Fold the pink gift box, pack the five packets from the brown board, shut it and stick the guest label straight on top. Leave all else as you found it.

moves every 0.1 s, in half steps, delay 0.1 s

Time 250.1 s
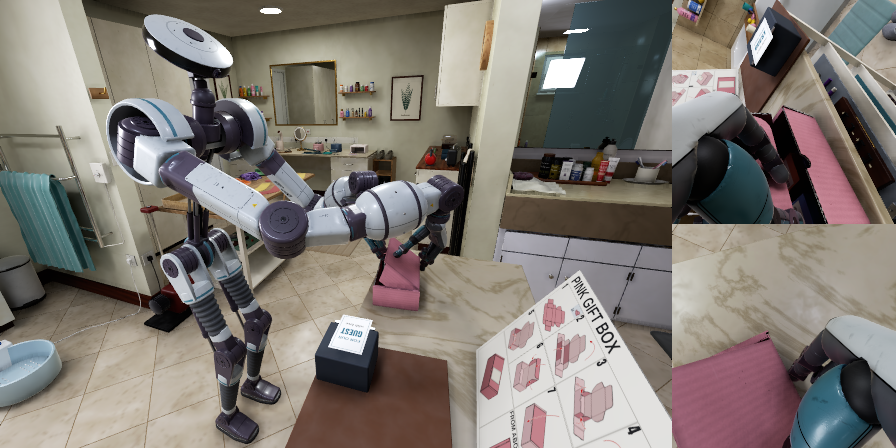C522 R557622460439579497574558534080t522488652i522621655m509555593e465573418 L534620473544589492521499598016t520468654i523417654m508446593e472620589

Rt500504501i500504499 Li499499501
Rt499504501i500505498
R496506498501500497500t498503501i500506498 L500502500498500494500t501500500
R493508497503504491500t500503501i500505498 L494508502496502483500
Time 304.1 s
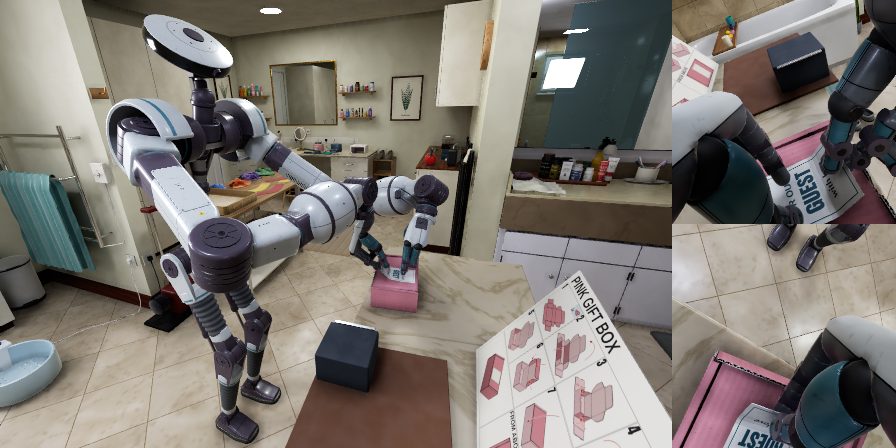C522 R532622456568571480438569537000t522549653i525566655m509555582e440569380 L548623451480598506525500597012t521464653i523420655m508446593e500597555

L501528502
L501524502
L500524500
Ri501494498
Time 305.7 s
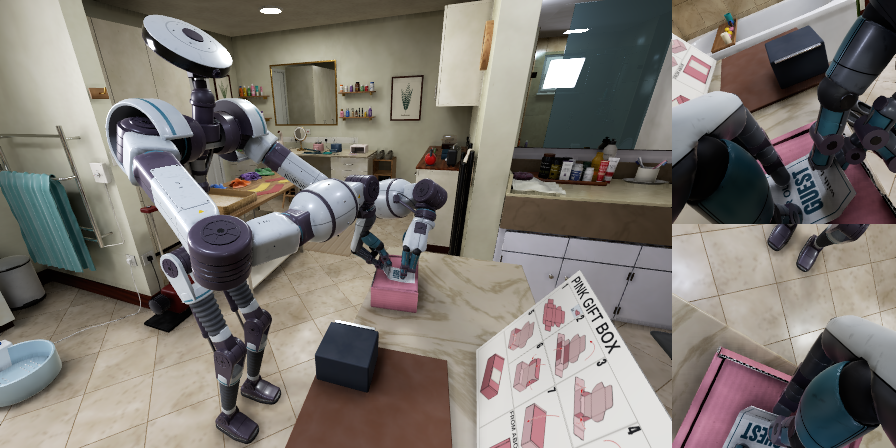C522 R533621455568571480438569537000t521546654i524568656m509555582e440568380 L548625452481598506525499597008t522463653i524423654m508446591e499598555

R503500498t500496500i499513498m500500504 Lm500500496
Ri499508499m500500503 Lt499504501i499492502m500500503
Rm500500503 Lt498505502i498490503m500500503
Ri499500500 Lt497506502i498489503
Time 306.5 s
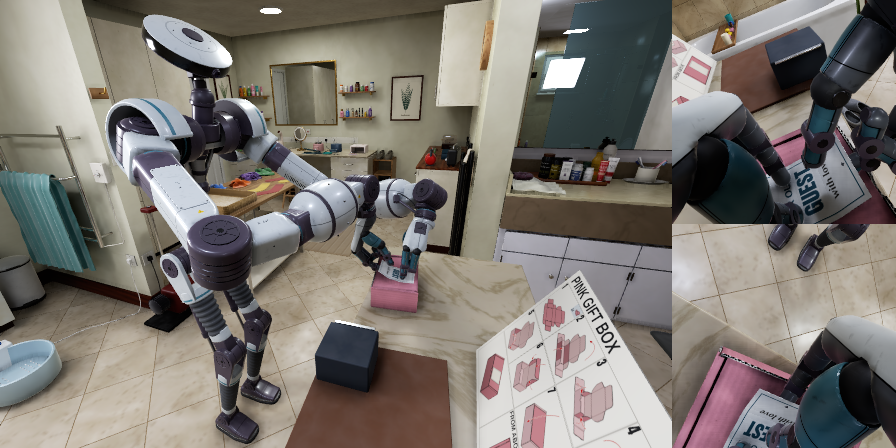C522 R533621455568571480438570537007t521540653i523580654m509554592e440568380 L548625452481598505525500597010t522463653i523421655m509445593e499598555

Ri500496501 L500524500t496505501i499493501
Ri500496500 Lt496506501
hold
R507502495i500498499m500500501
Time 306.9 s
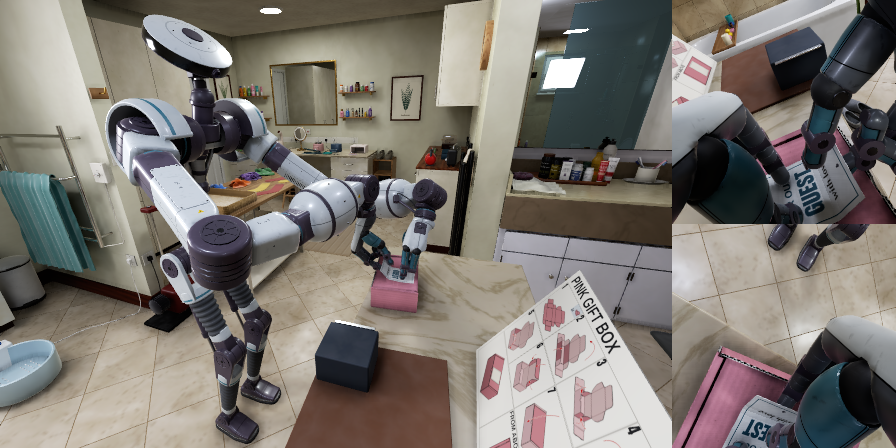C522 R533621455568571480438570537005t521540653i523576655m509554592e440568380 L548625451481598505525500597011t522463653i523419655m509445593e499598555

Li499496501
Lt496506501
hold
R503504498i500499500 Lt496507501
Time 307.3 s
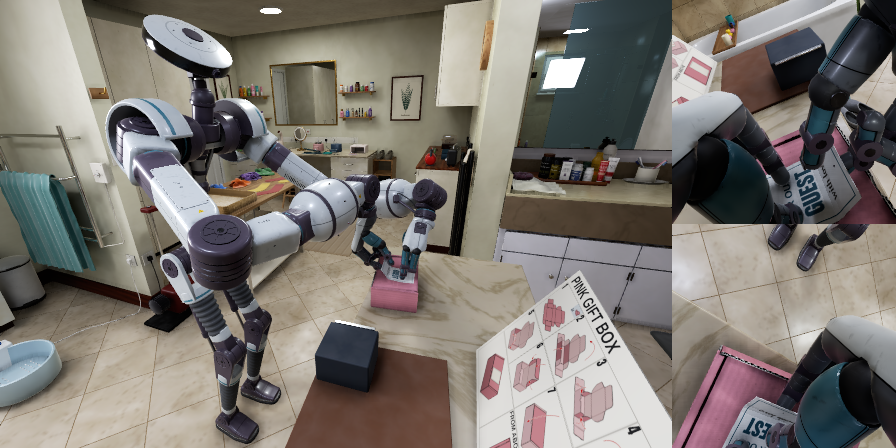C522 R533620455568571480438570537004t521540653i524576655m509554593e440568380 L548625451481598505525500597011t522463653i523419655m509445593e499598555

Lt495507501
hold
Li499496500
hold
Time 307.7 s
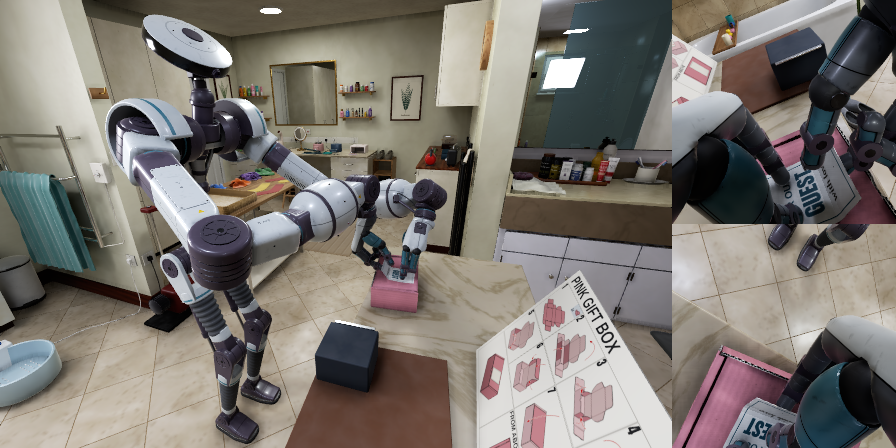C522 R533621454568571480438570537004t521540653i524575655m509554593e440568380 L548625451481598505525500597012t522464653i523419655m509445593e499598555

Li500497500
hold
hold
Ri500501500 Li500499501
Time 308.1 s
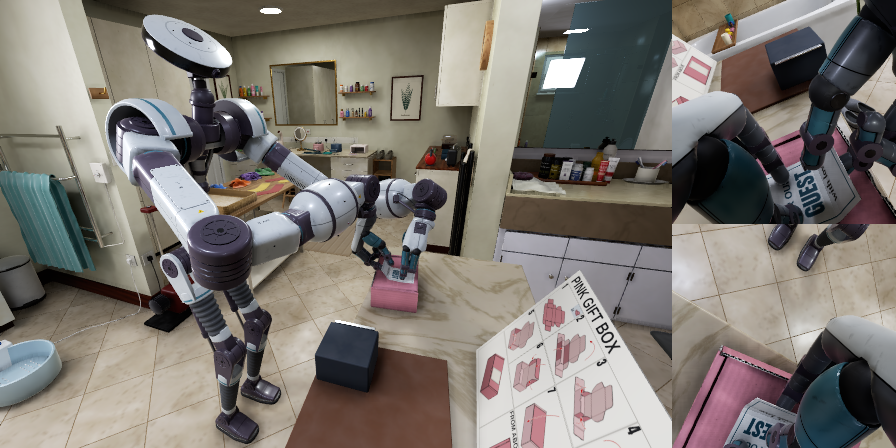C522 R533621454568571480438570537004t521540653i524575655m509554593e440568380 L548625451481598506525499597012t522464653i523417655m509445593e499598555

Li500500501
Lt495507500
Li499500500
R502504499
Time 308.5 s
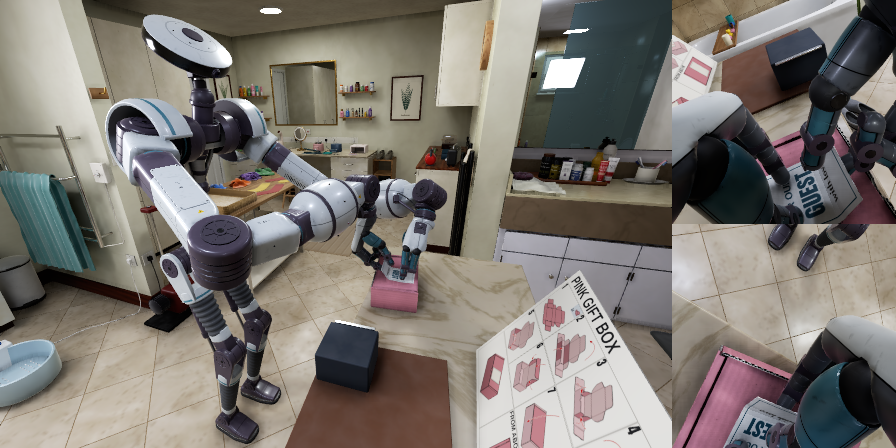C522 R533621454568571480438570537005t521540653i524576655m509554593e440568380 L548625451480598505525500597013t522465653i523419655m509445593e499598555

R498504501 Lt495505501
R494504502i500499500
R494506502
R494506502
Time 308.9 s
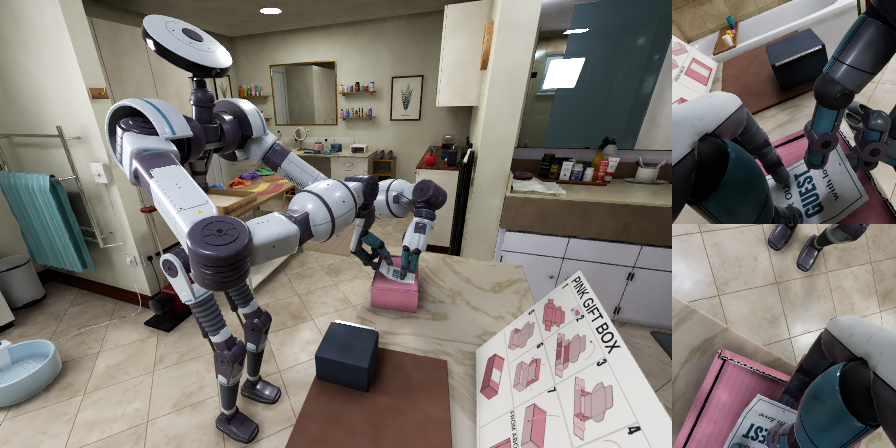C522 R532621455568571480438570537005t521540653i524576655m509554593e440568380 L548625451480598505525500597013t522465653i523419655m509445593e499598555

R492504503 Lt494505501i500501500
R491502504
R488500504
R488500504 Lt494504501
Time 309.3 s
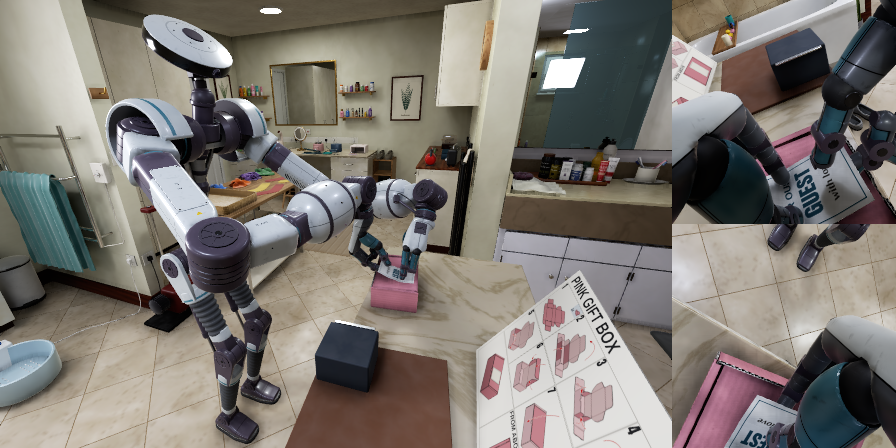C522 R531622455568571479439570537004t521540653i524576655m509554593e439569380 L548625451480598505525500597013t522465653i523419655m509445593e499598555

R504500499 L502502499
Li500501499
Ri500500499
Lt498501500
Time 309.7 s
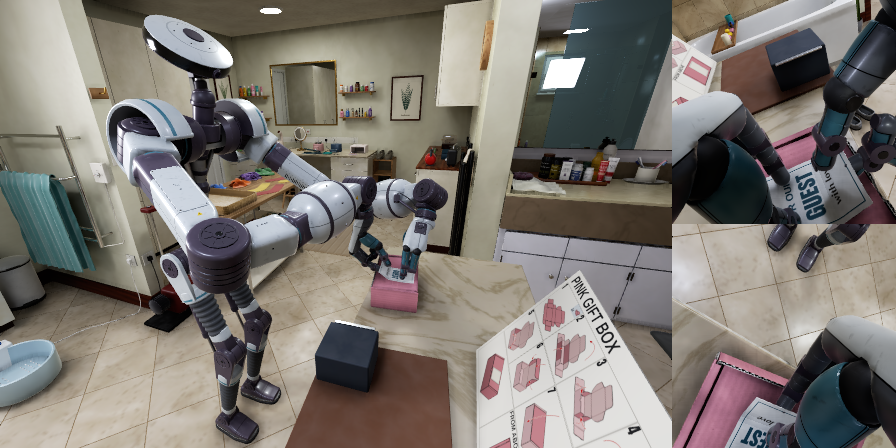C522 R531621455568571480438570537004t521540653i524575655m509554593e439569379 L548625451480598506525500597015t517468654i523420654m509445593e499598554

Lt499500499
Ri500501500 Lt500500499
Lt501499500
Ri500501501 Lt502498500
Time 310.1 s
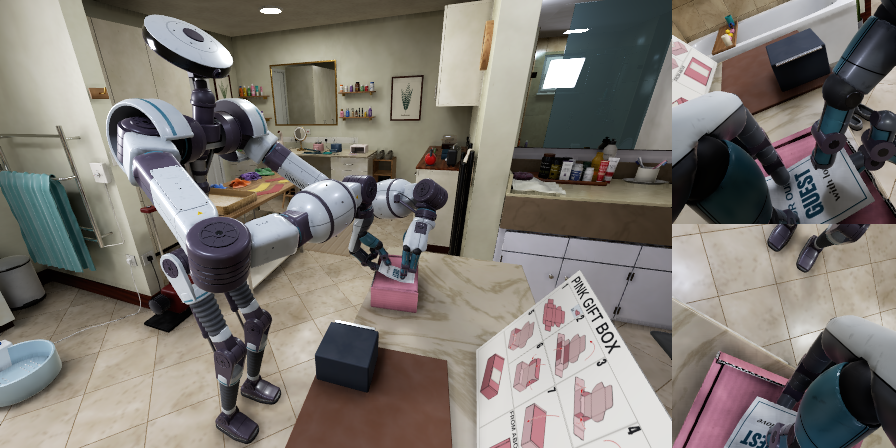C522 R531621455568571480438570537004t521540653i524576654m509554593e439568379 L548625451480598505525500597015t517468653i523420654m509445593e499598554

Lt503498500
Lt503497500
Lt503498500
Lt503498500
R500502500 L501508502
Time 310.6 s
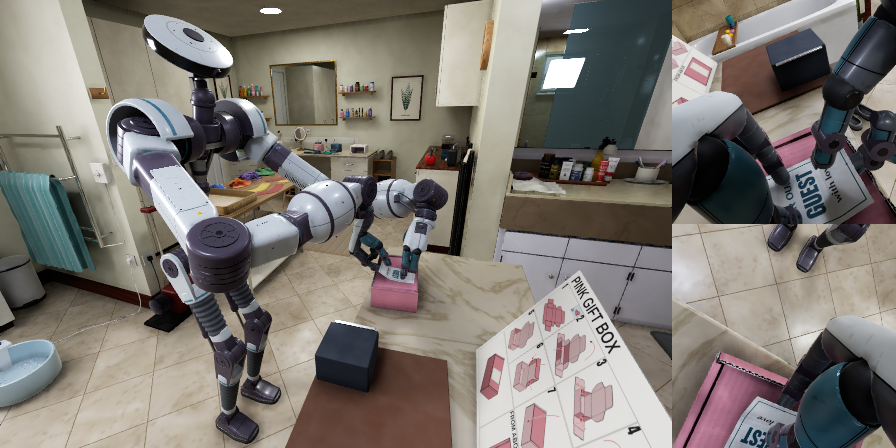C522 R531621455568571480438570537005t521540653i524576655m509554593e439568379 L548625451480598505525500597012t521465654i523420654m509445593e499598554

Ri499500500 L501514502t501499499
L501520504
L499526503
L499528503
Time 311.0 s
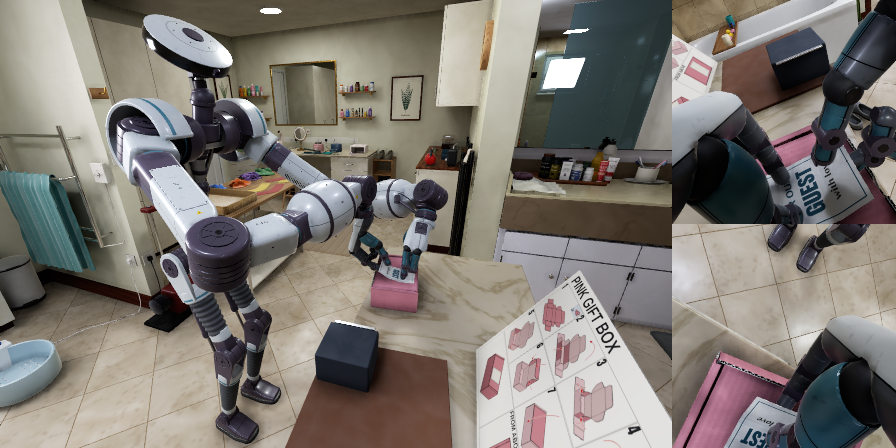C522 R531621455568571480438570537005t521540653i524576655m509554593e439568379 L548625451480598505525500597011t522463652i523420654m509445593e499598554

Li500500501
Ri500499500 L499528503t499501501
hold
R502500499499500503500t500499500i499500500
